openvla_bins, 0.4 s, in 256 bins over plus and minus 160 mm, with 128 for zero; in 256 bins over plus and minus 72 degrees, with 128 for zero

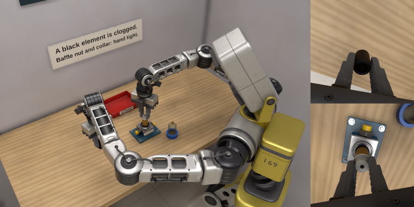R -47 52 1382, -1 76 64, 88 32 -36, 21. L -219 153 1225, 0 76 65, 69 -47 56, 25. Base. Camera 1047, 1 -76 -65

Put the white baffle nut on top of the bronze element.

128 128 128 127 198 187 29 128 128 128 128 128 128 44 128 128 128
